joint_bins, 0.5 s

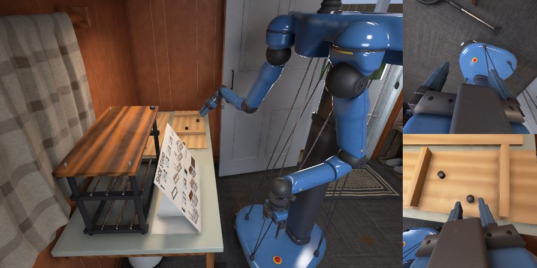R joints 75 21 75 42 -88 -78, 357 -669 847, 68 6 -73, 9 -100 0, 40. L joints 6 -32 115 0 -83 0, 232 231 713, 0 0 -100, 10 -100 0, 94. Torso joints 675. Base. Camera 651 804 1549, -17 -85 -50, -98 19 -1

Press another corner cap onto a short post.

117 133 102 128 151 121 107 128 128 128 128 128 128 255 128 128 128 128
